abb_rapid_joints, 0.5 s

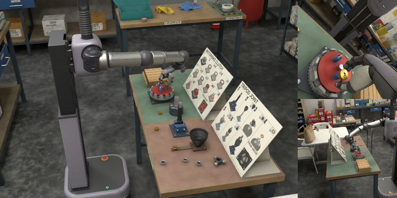R joints 87 -2 66 33 134 101 45, 503 18 97, 0 0 -100, -98 22 0, 36, tips 13 15 104, 20 63 106, 5 64 105, -8 34 52. Torso joints 799. Base. Camera 98 -1825 1123, 13 85 -52, 99 -17 -2
MoveAbsJ [86.5,-1.9,66.3,33.2,134.2,101.0,44.9], vmax, fine, tool0;
g_MoveTo 35.7;
Set_thumb [13.2,15.4,104.3];
Set_index [20.2,63.1,105.6];
Set_middle [5.2,64.3,105.4];
Set_ring [-8.2,33.8,52.3];
Set_torso [798.9];
Set_base [0.0,0.0,0.0];

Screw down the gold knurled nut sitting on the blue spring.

MoveAbsJ [84.6,-10.8,62.9,21.5,128.1,109.6,25.6], vmax, fine, tool0;
g_MoveTo 35.6;
Set_thumb [12.3,15.5,104.3];
Set_index [20.2,63.3,105.6];
Set_middle [5.2,63.8,105.4];
Set_ring [-8.4,33.9,55.4];
Set_base [0.1,0.2,0.0];
